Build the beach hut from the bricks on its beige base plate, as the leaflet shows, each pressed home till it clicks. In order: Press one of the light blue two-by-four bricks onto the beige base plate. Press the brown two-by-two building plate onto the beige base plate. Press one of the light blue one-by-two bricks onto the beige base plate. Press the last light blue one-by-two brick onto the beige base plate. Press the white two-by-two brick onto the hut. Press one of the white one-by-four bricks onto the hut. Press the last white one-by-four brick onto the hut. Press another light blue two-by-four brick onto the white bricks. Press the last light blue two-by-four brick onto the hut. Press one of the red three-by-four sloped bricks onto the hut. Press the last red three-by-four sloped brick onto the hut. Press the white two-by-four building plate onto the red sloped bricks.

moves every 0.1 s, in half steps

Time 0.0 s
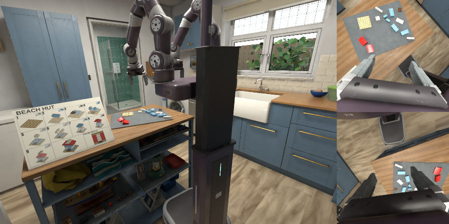C518 R512533544500600500414500449094e550420525 L448531521507590543597503478094e476421475

R503498499 L503498499
L493498484500492500500
L480498460500482500500
R501500498 L469498435501474498500
L459500417503468499500
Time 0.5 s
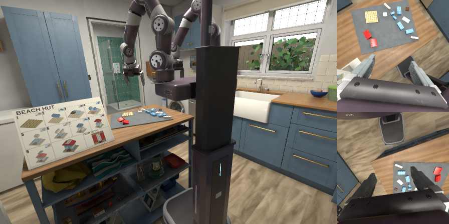C518 R512533544500600500414500449094e550420525 L443531511501589545600502493094e476421472

L453500411503466499500
L454500410504466498500
L451500406505468499500
L450500408504470500500
L451500410504472500500
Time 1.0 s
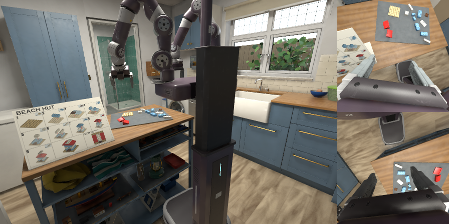C518 R512533543500600500414500449094e550420525 L428531485489586549597500523094e472422464

L452498409508474502500
L450498408509476505500
L450498408509478505500
L450498408509478508500
L450498408510480511500
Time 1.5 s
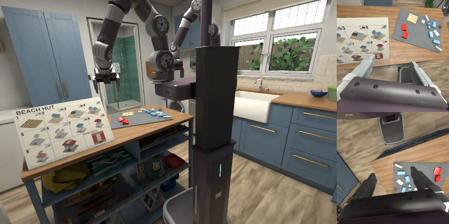C518 R512533543500600500414500449094e550420525 L414530460474580554590501543094e464427450

L453498414510482511500
L459496424509484512500
L473496451506490510500
L491498480
L499498497499498502500
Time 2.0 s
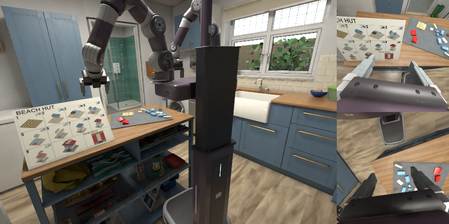C518 R512533543500600500414500449094e550420525 L406530446463574556586504551094e459432439

hold
hold
hold
L502498501
L503498502
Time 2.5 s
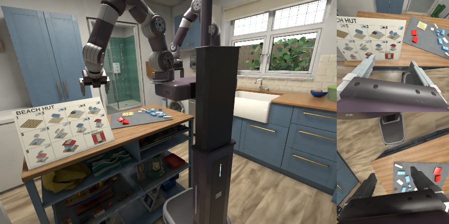C518 R512533543500600500414500449094e550420525 L406530446463574556586504552094e460432440

hold
hold
hold
hold
hold
B500500504
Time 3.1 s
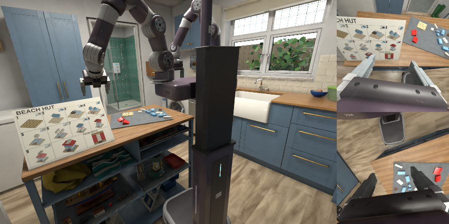C518 R512533543500600500414500449094e550420525 L406530446463574556586504552094e460431440

B499499511
B498498518
B497497525
B496496532
B496496538
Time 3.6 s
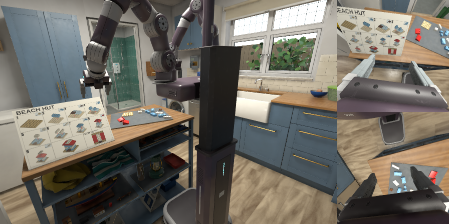C518 R508533541500600500418500443094e548420525 L411530435459575552581504558094e465431433

B495495545
B495494550
B494494556
B493493562
B493492566
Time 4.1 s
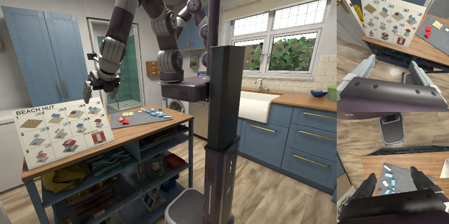C518 R500533531500600500433500425094e542420525 L429530406448574542566504575094e480431418

B493492569
B493492573
B492491577
B492491579
B492490581
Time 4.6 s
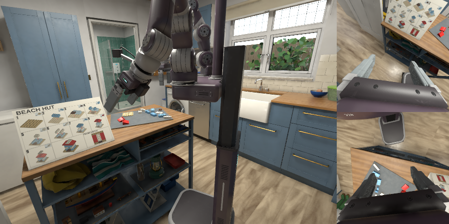C518 R492533517500600500458500409094e535420523 L460530377438574525541504591094e505431403

B491490582
B491491582
B492491582
L499498502 B492490582
B492490580
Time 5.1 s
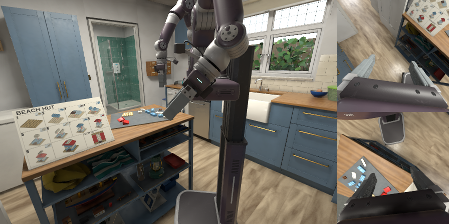C518 R489533499500600500488500401094e527420519 L503530357433574504511504599094e537431395

B492491577
B492492575
B492492571
B493492568
B494493564
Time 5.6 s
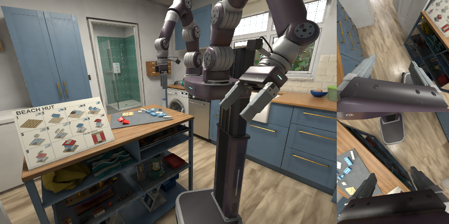C518 R491533484500600500516500401094e522420513 L544530350435574486483504598094e566431397

B494493559
B494494554
B495495548
B496495542
B496496535
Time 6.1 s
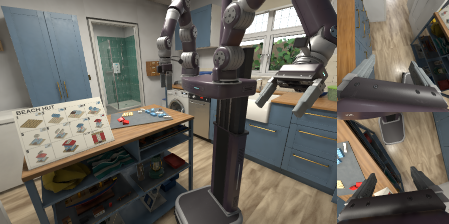C518 R495533474500600500534500406094e520420509 L571530353439574474465504593094e586431404

B497497529
B498497522
B498498515
B499499508
hold
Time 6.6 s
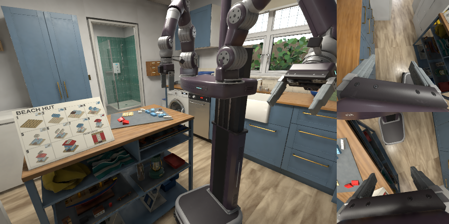C518 R496533471500600500540500408094e519420507 L581530355440574470459504591094e593431407

hold
hold
hold
hold
hold
R499502502 L499502502
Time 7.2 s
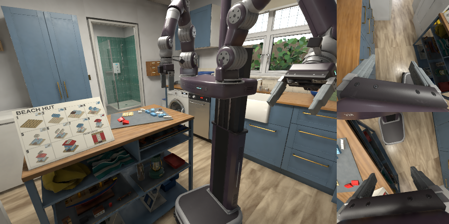C518 R496533471500600500540500408094e519420507 L580530355440574470459504591094e593431407

R499512502e500512500 L499510502e500512500
R499524502e502526501 L499522502e499526502
R499534502e502536501 L499534502e499536502
R499544502e498542496 L499544502e502542497
R499550502e495544492 L499548502e504546493
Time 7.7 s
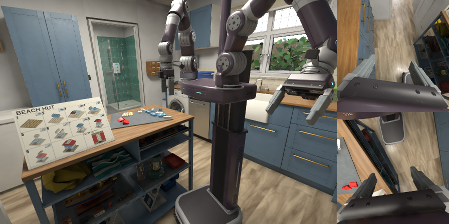C518 R496541471500600500540500408094e519428506 L580538355440575470459504591094e593439407

R499546502e498542496 L499544502e502544497
R499542502e498542499 L499542502e501542498
R498542503e500542500 L498540503e500542500
R498540503e500542500 L498538503e500542500
R501540503e502540501 L499538502e500542500
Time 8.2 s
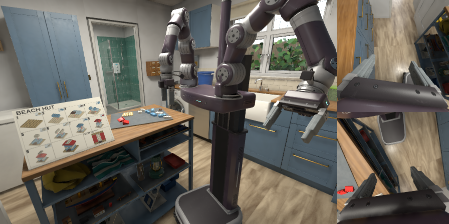C518 R496553471500600500540500408094e518440505 L580551355440574470459504591094e593451406

R499538502e502540501 L499538502e500540500
R499538502e502540501 L501538503e500540500
R499540502e500540500 L501538503e500542500
R499540502e500540500 L499538502e500540500
R499538502e502540501 L499538502e500540500
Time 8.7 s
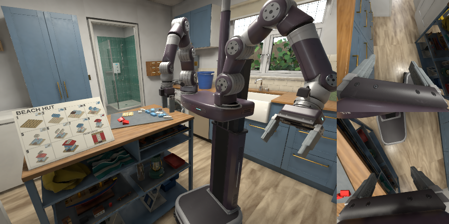C518 R496565471500600500540500408094e518451505 L580562355440574470459504591094e593462406

R499538502e502540501 L499538502e500540500
R501534503e504538505 L499532502e498538503
R499524502e507532509 L499522502e496530507
R499510502 Le497516505
hold
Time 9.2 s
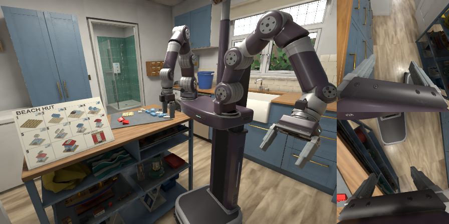C518 R496572471500600500540500408094e519460507 L580569355440574470459504591094e593471408

L499500502
L499502502
hold
R498500503
R480504514501510498500
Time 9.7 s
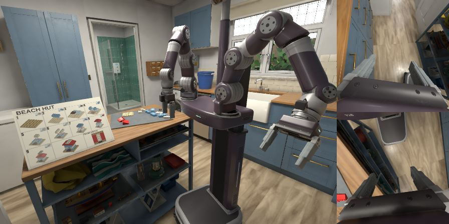C518 R496572471500600500540500408094e519460507 L580569355440574470459504591094e593471407

R461510526501520498500
R449514535502528497500
R442514542503534495497
R442514547503538495500
R448516548503538495496
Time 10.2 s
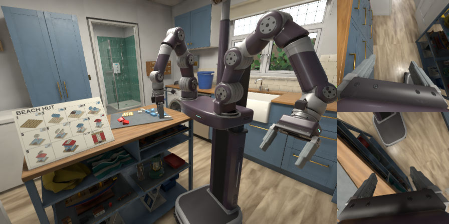C518 R483575481505600501513500401091e510462508 L580569355440574470459504591094e593471407

R454516550502536497500
R459516553500538496500
R462514552499538495500
R464514553500538493500
R468514553500536493497
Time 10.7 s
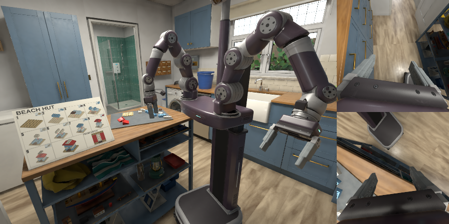C518 R472580494511599497478500403090e500465512 L580569355440574470459504591094e593471407

R471514553499536495500
R476514551499536495500
R478514552499538495500
R479514550497538493500
R482512550497536493500
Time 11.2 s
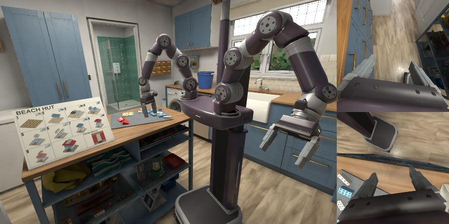C518 R465583508516598489445500416087e492468521 L580569355440574470459504591094e593471407

R484512551496536495497
R485512549496536495500
R487512548494538494500
R490512548493538496500
R490512548493536496500
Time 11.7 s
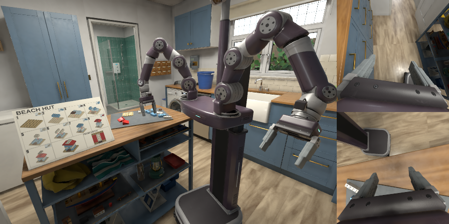C518 R462587522515596478419499441084e487471532 L580569355440574470459504591094e593471407

R491512546493536496500
R491510546493536496497
R493510547493536496500
R494510545494536499500
R494508545494536499500
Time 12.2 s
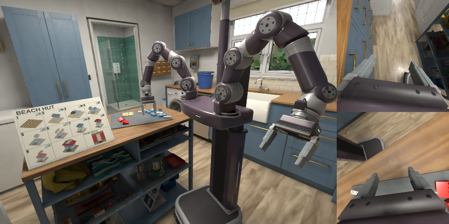C518 R459590534508594466404498473081e485475544 L580569355440574470459504591094e593471407

R496508546492536498500
R496510546491536499500
R496510546493536500500
R497508547493536500500
R499506548493536500500
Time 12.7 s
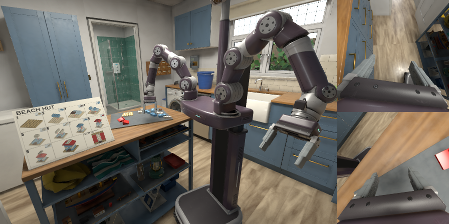C518 R458592546497591458400499504081e487479556 L580569355440574470459504591094e593471407

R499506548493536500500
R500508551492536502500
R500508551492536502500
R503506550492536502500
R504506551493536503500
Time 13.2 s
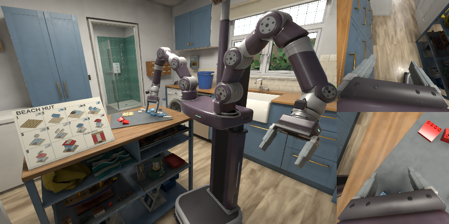C518 R459594562478586454409499542081e492482568 L580569355440574470459504591094e593471407

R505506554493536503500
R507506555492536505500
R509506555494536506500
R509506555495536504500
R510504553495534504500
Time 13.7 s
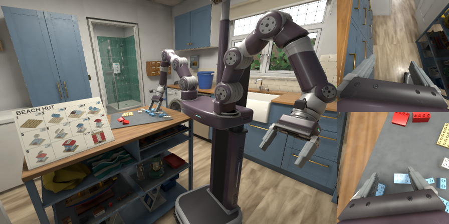C518 R461596577459582459430500571081e500486578 L580569355440574470459504591094e593471407

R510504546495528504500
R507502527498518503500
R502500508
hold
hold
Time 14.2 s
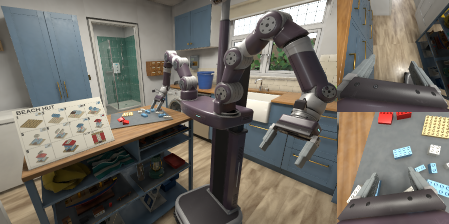C518 R463597584451580464440500580081e504488581 L580569355440574470459504591094e593471407

hold
hold
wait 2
R492490530500514500500
R486482562499528502500
R484486581498532503500
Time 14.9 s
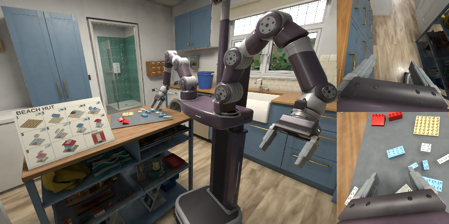C518 R462595591448579469449500586081e506487582 L580569355440574470459504591094e593471407

R481496591498536503500
R481506591500538504500
R483514588500536504500
R487524569501530503500
R491528546503524502500
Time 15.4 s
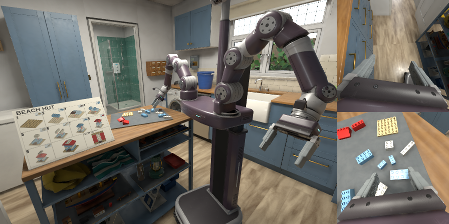C518 R457598614438577486478501598081e508494589 L580569355440574470459504591094e593471407

R497518521503514502500
R500506504
hold
hold
R490514497500502500500
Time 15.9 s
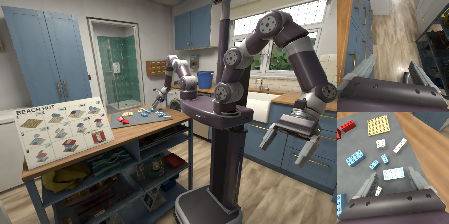C518 R457600617436576491484499599081e508497590 L580569355440574470459504591094e593471407

R483530497
R483530497
R488520497
R493510496
hold
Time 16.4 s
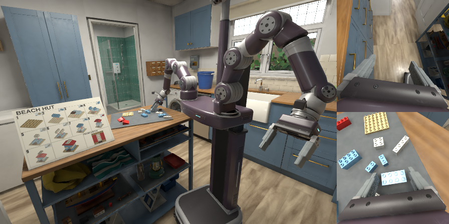C518 R454607616436576491485499599081e504502592 L580569355440574470459504591094e593471407

hold
R500500500500500500470
R500500500
hold
hold
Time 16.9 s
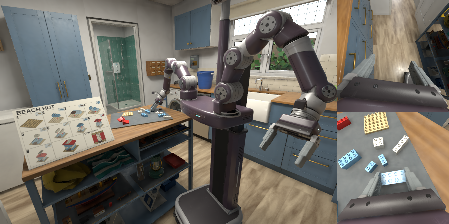C518 R454607617436576491485499599062e504502592 L580569355440574470459504591094e593471407

R499496497
R498484499
R497470498
R477450491
R452436483500498500500
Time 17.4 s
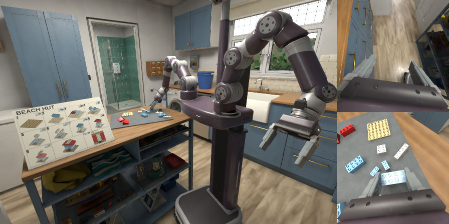C518 R450598615436576491485499599062e504497589 L580569355440574470459504591094e593471407

R428444476
R415462470500498500500
R406474470
R405484469499498502500
R404492470
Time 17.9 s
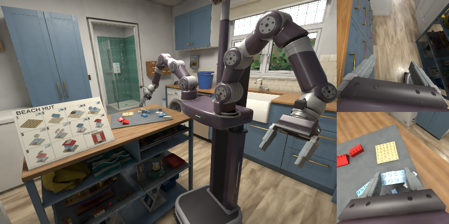C518 R426590608437577489483500599062e492493580 L580569355440574470459504591094e593471407

R402498469501498503500
R403504468502498501500
R405512469
R411524470
R420534473501498503500
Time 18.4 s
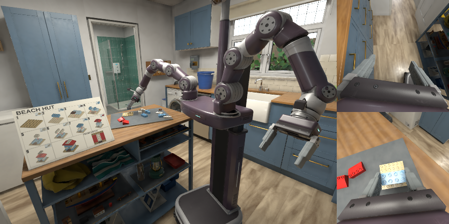C518 R400594599437577489482500598062e477502574 L580569355440574470459504591094e593471407

R445538483
R472540493
R492524498
hold
hold
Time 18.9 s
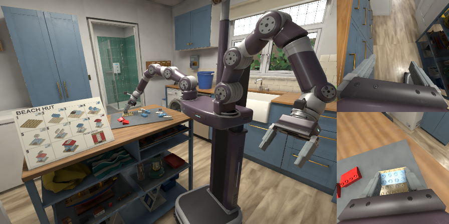C518 R394601598436576488481499598062e472511573 L580569355441574470459504591094e593471407

hold
R500500500
hold
R501502498
R500508496500498500500
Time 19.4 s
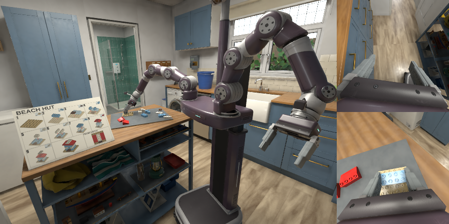C518 R394601597436576488481499598062e472511573 L580569355441574470459504591094e593471407

R500512493499498497500
R500508496
R500502500500500500500
hold
hold
hold
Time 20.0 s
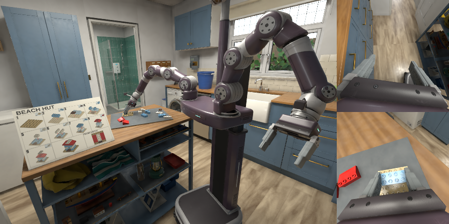C518 R393603597437577488480500598062e471513573 L580569355441574470459504591094e593471407

R501498498
hold
R503498499
hold
hold
R501498498
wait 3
R501500498
R501504498
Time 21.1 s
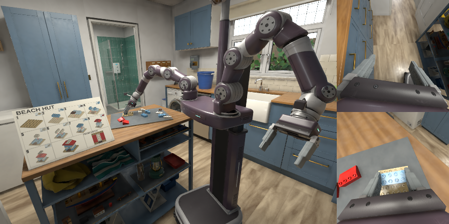C518 R394603597437577488480500598062e471513573 L580569355441574470459504591094e593471407

R500506500
R500508500
R503512499501500498500
R504518498
R502524497499500495500
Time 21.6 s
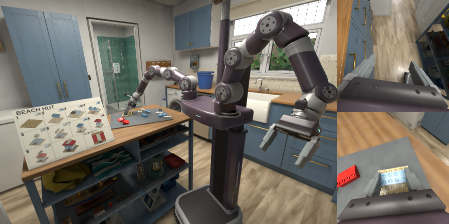C518 R393604597437576488480499598062e471514573 L580569355440574470459504591094e593471407

R502530497
R503536495
R503538495499500495500
R505536496
hold
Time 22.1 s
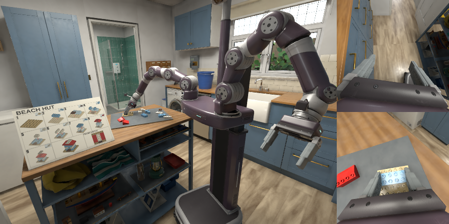C518 R393605597437576488480499598062e471516574 L581570355440574470459504591094e593471407

hold
R502518497500500496500
R501504498500500500500
R501500498
R501500498500500500513
